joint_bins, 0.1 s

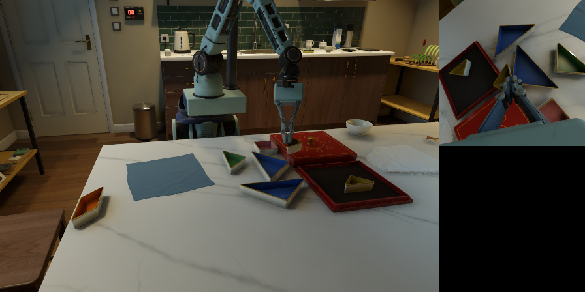R joints -34 24 0 120 121 -29 111, 505 189 110, 49 -16 -86, -41 -91 -7, 2. Torso joints 277. Base. Camera 1358 -216 477, -90 18 -40, 20 98 0

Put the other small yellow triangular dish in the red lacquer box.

138 133 134 119 131 134 106 0 128 128 128 128
